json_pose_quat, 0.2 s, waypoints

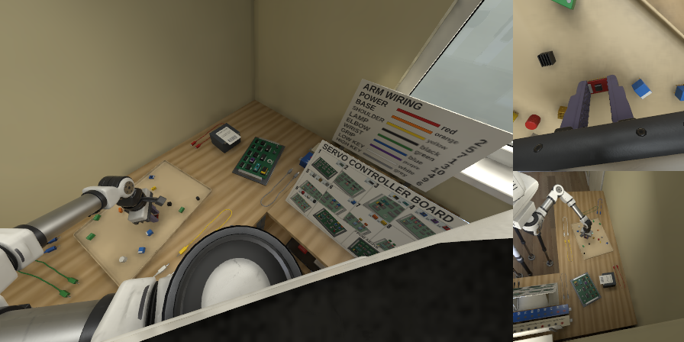R 576 303 40, 0 0 -100, -100 2 0, 23. Base. Head -15 55. Camera 240 -19 689, 56 -15 -82, -26 -97 0
{"arm": {"position": [0.576, 0.303, 0.040], "rotation": [0.000, 0.700, -0.714, -0.002], "gripper": 0.023}, "base": [0.000, 0.000, 0.000], "head": [-0.262, 0.959]}

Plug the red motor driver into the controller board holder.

{"arm": {"position": [0.576, 0.303, 0.043], "rotation": [0.001, 0.700, -0.714, -0.002], "gripper": 0.000}}
